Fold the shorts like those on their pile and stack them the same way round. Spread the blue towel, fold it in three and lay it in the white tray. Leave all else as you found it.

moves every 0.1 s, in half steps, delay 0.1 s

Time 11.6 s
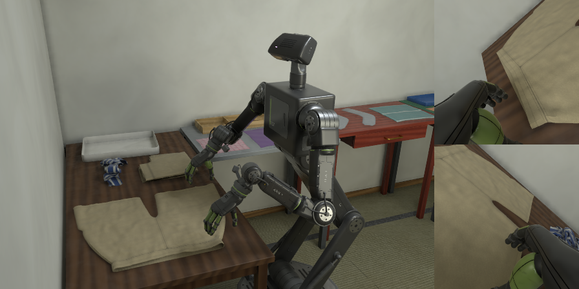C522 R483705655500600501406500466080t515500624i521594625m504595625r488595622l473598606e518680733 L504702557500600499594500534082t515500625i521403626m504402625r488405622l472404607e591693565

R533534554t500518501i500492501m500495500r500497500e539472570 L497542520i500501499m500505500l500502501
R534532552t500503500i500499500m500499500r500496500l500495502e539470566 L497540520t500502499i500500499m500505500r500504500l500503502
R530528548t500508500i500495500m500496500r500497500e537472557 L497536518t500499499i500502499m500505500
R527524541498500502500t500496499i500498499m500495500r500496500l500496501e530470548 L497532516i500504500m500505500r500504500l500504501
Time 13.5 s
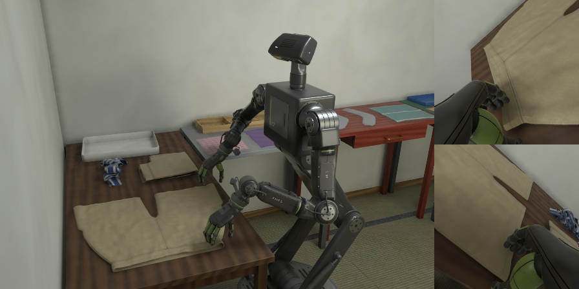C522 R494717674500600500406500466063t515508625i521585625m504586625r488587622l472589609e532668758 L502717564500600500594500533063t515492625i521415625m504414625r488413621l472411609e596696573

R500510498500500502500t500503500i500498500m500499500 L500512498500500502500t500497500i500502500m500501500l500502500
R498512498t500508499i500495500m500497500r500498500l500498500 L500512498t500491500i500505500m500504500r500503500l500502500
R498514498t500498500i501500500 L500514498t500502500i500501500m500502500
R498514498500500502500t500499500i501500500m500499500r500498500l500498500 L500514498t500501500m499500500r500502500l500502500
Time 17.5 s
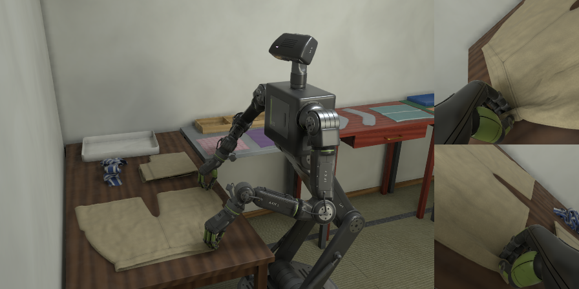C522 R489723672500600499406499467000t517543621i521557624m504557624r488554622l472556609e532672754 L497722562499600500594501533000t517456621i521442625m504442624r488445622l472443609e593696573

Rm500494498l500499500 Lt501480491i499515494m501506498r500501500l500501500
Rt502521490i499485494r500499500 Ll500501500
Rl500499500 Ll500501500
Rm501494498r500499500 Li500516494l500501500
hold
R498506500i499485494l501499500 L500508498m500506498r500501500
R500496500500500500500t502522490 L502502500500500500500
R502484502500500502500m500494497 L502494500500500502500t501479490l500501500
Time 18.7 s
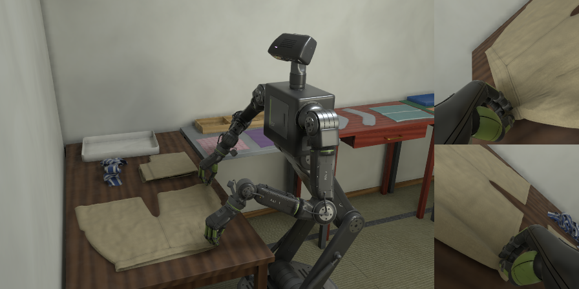C522 R490715672497600499406496467000t516545622i522558626m504555624r488551622l473553609e531670756 L498717562497600499594503533000t518455621i523442626m504445624r488447622l472445609e594696573

R508442503497500506500e488480510 L514462502497500508500t501480490
R506460501497500506500l500499500e493484507 L515466505497500508500
R504480501499500504500t502521489i498481492m501493497r500499500e496494501 L511480504
R502494500 L504492501
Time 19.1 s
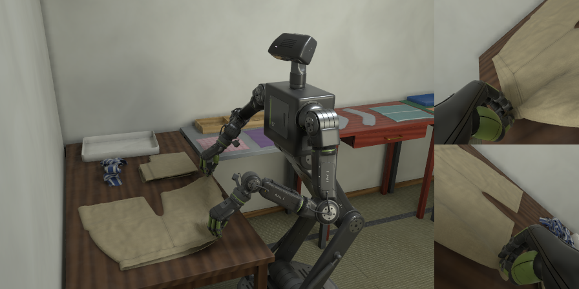C522 R491705672493600497406492467000t517545622i523558626m504555624r488551622l473552609e529667758 L501710563492600497594509533000t518455621i523442626m504445624r488448622l472446609e597696572

hold
Ri495482493
hold
hold
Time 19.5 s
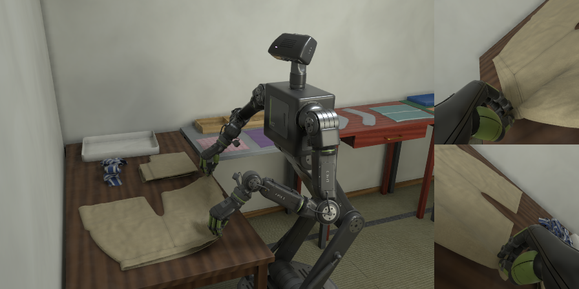C522 R491705672493600497406492467000t517546622i524557626m505554624r488550622l473552609e529667758 L501710563492600497594509533000t518455621i523442626m504445624r488448622l472446609e597696572

Ri497482492l500499500
hold
Rm500493497
hold
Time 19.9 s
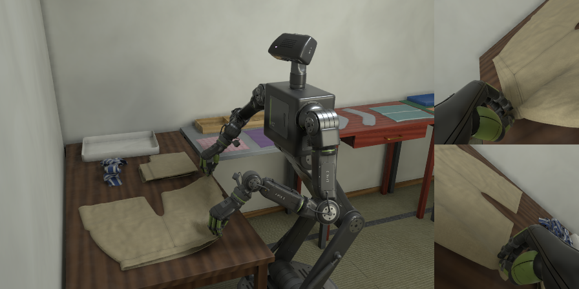C522 R491705672493600497406492467000t517546622i524557626m505554624r488550622l472551609e529667758 L501710563492600497594509533000t518455621i523442626m504445624r488448622l472446609e597696572

hold
hold
R492488497500500498500 L502492498500500498500
R483476493503500494500 L500486498503500494500
R470462487503500492500 L498478498503498492500
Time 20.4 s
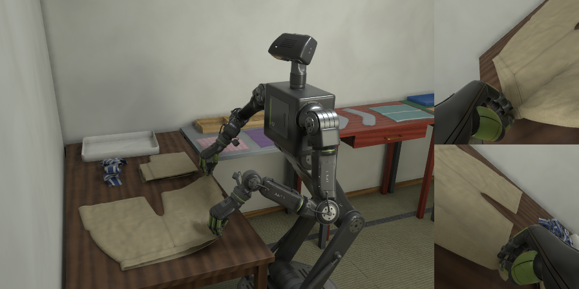C522 R490703672494600498406493467000t517546622i524556626m504554624r488550622l472551609e528667757 L501709563493600497594508533000t518455621i523442626m504445624r488448622l472446609e596696572

R462452483503500492500 L498474498503498492500
R462446485501500494500 L498470498503500492500
R468444488501500494500 L500470498501500492500
R477446492 L504470499
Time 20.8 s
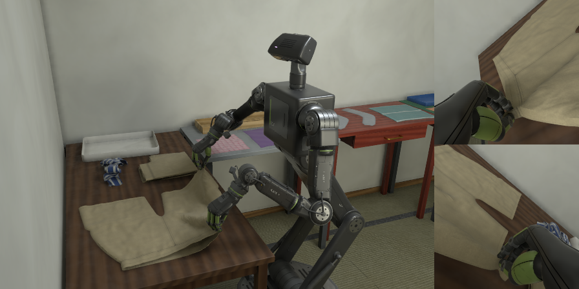C522 R482694669499600499406499467000t517546622i524556626m504554624r488550622l472551609e519668751 L500704563498600500594502534000t518455621i523442626m504445624r488448622l472446609e590695570

R485448493502500498500 L506470501
R489450494502500498500 L508470501
R491450494 L510470502
R490452496500500498500 L512472502
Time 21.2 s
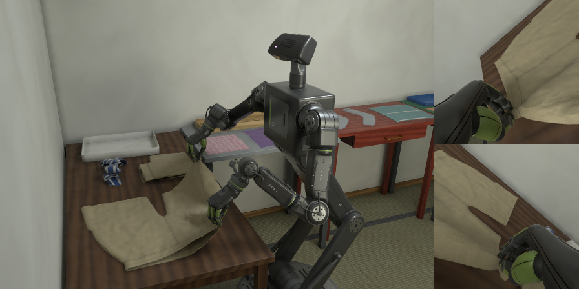C522 R478683668501600501406501467000t517546622i524556626m504554624r488550622l472551609e511666745 L501698563500600499594501534000t518455621i523442626m504445624r488448622l472446609e586694568

R492452497e469480482 L513472504
R494452497501500496500e465468490 L511472504
R496454497e466460494 L511474504
R496454499e470456499 L512474502
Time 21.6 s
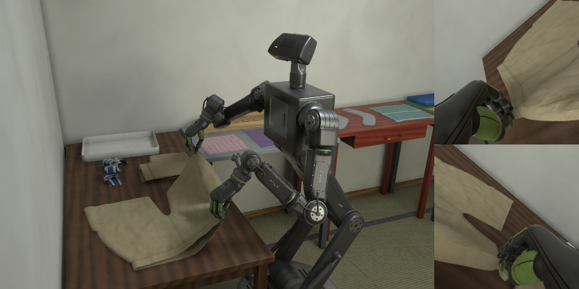C522 R476673667503600501406503467000t517546622i524556626m504554624r488550622l472551609e504662741 L504692564500600499594501534000t518455621i523442626m504445624r488448622l472446609e584693567

R498454500e471456501 L514474502
R498454500e473456501 L514474502
R498454498e475456502 L511474504
R500456498e479456504 L511476504
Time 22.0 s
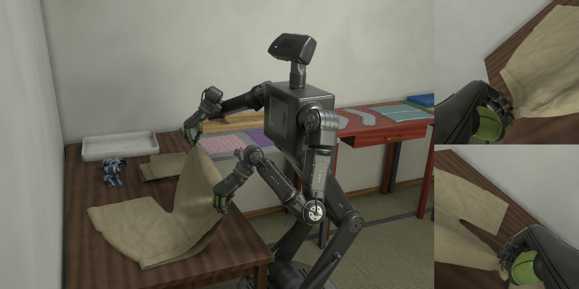C522 R475664666503600501406503467000t517546622i524556626m504554624r488550622l472551609e498653741 L506687565499600499594501534000t518455621i523442626m504445624r488448622l472446609e582693566

R500460500e483456503 L510480504
R500470500e489466506 L508484501
R502480500e493476503 L506488501
hold
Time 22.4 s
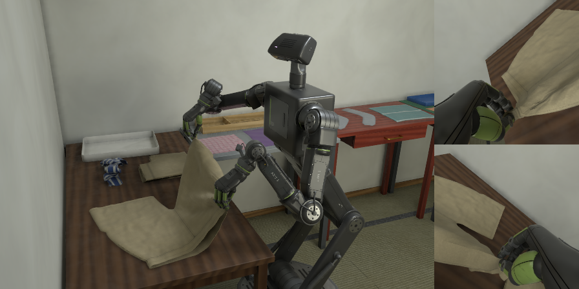C522 R474657666503600501406503467000t517546622i524556626m504554624r488550622l472551609e494643741 L507683565500600500594501534000t518455621i523442626m504445624r488448622l472446609e580692565

L504496501
hold
hold
hold
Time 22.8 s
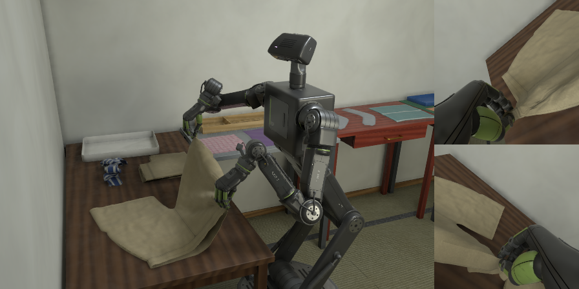C522 R474656666503600501406504467000t517546622i524556626m504554624r488550622l473551609e494642742 L508683565500600500594500534000t518455621i523442626m504445624r488448622l472446609e580692565

R502496498
hold
hold
hold
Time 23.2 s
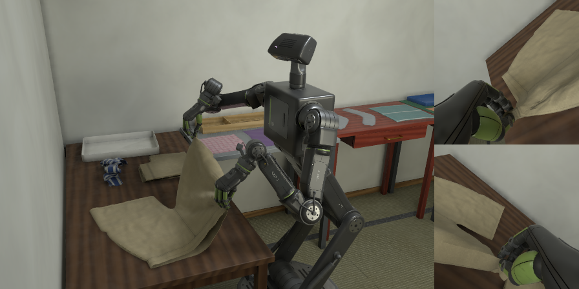C522 R474656666503600501406504467000t517546622i524556626m504554624r488550622l472551609e494642741 L508683565500600500594500534000t518455621i523442626m504445624r488448622l472446609e580692565

hold
hold
hold
hold
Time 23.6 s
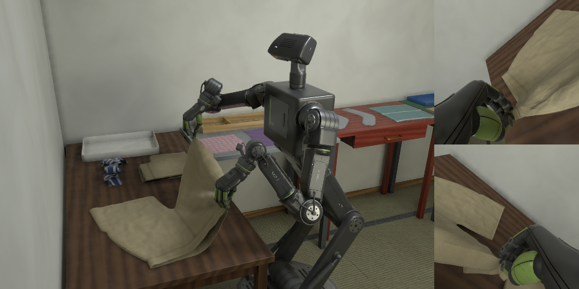C522 R474656666503600501406504467000t517546622i524556626m504554624r488550622l472551609e494642741 L508683565500600500594500534000t518455621i523442626m504445624r488448622l472446609e580692565

hold
hold
hold
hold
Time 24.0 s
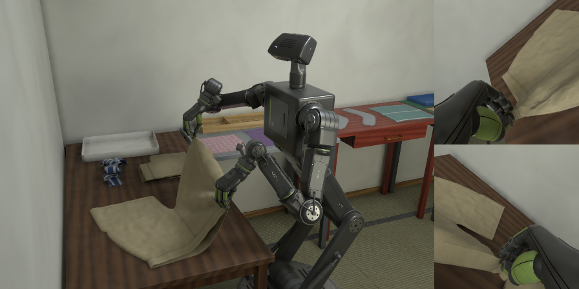C522 R474656666503600501406504467000t517546622i524556626m504554624r488550622l473551609e494642741 L508683565500600500594500534000t518455621i523442626m504445624r488448622l472446609e580692565

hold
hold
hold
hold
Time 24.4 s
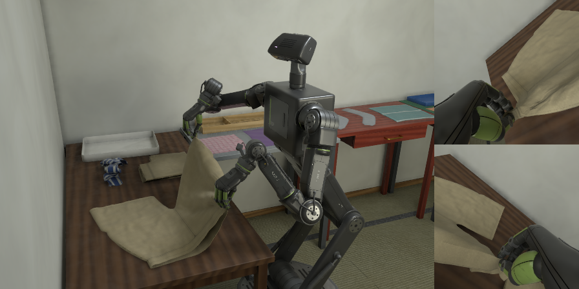C522 R474656666503600501406504467000t517546622i524556626m504554624r488550622l473551609e494642741 L508683565500600500594500534000t518455621i523442626m504445624r488448622l472446609e580692565

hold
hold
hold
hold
